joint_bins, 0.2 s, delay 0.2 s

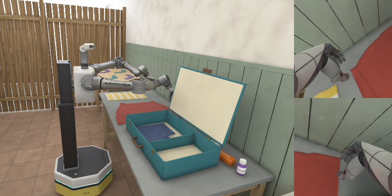R joints 79 58 -76 88 58 -70 73, 801 -301 138, -1 1 -100, 95 -32 -1, 44, tips 14 21 134, 25 81 135, 6 81 135, -11 82 131. L joints 93 49 -88 102 61 -68 82, 735 89 166, -1 1 -100, -100 1 1, 45, tips 14 -20 134, 25 -81 135, 6 -81 136, -11 -82 131. Torso joints 603. Base. Camera -25 -1741 685, 34 89 -30, 94 -35 5

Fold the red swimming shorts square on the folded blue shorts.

125 117 125 102 129 139 119 109 128 128 128 128 128 128 128 128 128 128 128 128 120 123 124 121 118 135 131 111 128 128 128 128 128 128 128 128 128 128 128 128 128 128 128 128
